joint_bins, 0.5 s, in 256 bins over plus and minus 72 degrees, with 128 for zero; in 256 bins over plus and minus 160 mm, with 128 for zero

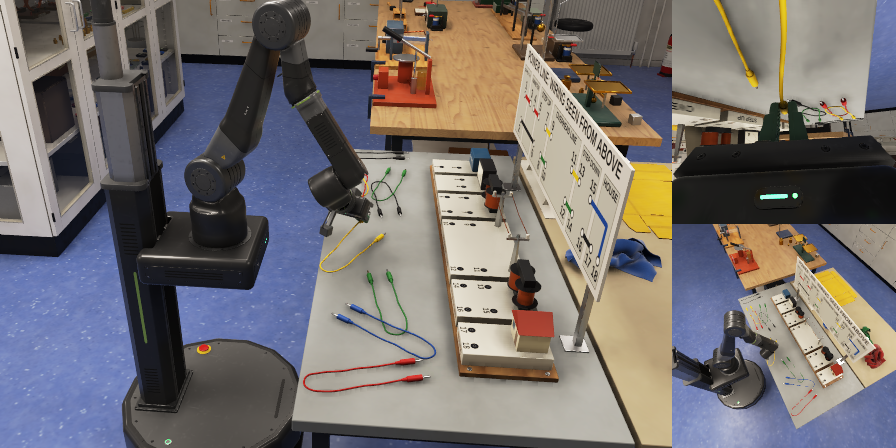R joints 16 33 111 71 49 45, 436 33 62, 37 64 -68, -88 46 -4, 10. Torso joints 425. Base. Camera 460 -1435 854, -6 87 -49, 100 7 2

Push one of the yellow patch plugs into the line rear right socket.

127 91 117 73 144 157 0 128 128 128 128
